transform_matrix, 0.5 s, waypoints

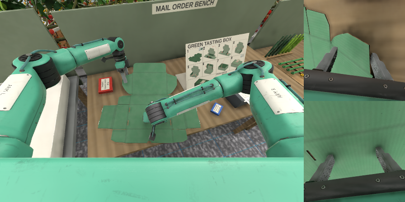R 429 -16 17, 33 1 -95, -2 100 0, 90. L 705 165 69, -25 -15 -96, 97 1 -25, 71. Base. Head 0 55. Camera 126 0 637, 57 0 -82, 0 -100 0
right matrix: -0.945 -0.016 0.326 0.429 -0.015 1.000 0.005 -0.016 -0.326 0.000 -0.945 0.017; gripper: 0.090
left matrix: -0.045 0.968 -0.248 0.705 0.989 0.007 -0.150 0.165 -0.143 -0.252 -0.957 0.069; gripper: 0.071
base: 0.000 0.000 0.000
head: -0.001 0.960

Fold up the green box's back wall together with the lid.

right matrix: -0.945 -0.010 0.328 0.433 -0.011 1.000 0.000 -0.017 -0.328 -0.003 -0.945 0.009
left matrix: -0.119 0.941 -0.318 0.650 0.938 0.002 -0.345 0.154 -0.324 -0.340 -0.883 0.121; gripper: 0.027
